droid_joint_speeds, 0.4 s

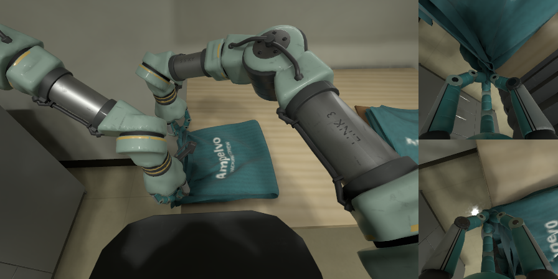R joints 98 -10 -118 61 -103 85 -1, 568 75 41, 14 -10 -99, -71 -71 -3, 3, tips 0 -6 147, 5 9 147, -11 5 146. L joints 110 21 -127 135 -115 59 -10, 331 73 42, 0 -11 -99, -26 -96 11, 1, tips 0 5 147, 9 -7 141, -5 -8 148. Torso joints 308. Base. Head -3 50. Camera 103 -3 538, 64 -3 -77, -5 -100 0

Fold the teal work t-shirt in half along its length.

[0.03, 0.16, -0.01, 0.20, -0.03, -0.05, 0.06, 0.68, 0.000, 0.000, 0.000, 0.000, 0.000, 0.000, 0.000, 0.000, 0.000, -0.04, -0.15, 0.09, -0.09, 0.04, 0.04, 0.06, 0.71, 0.000, 0.000, 0.000, 0.000, 0.000, 0.000, 0.000, 0.000, 0.000, 0.000, 0.000, 0.055, 0.000, 0.00, 0.00]
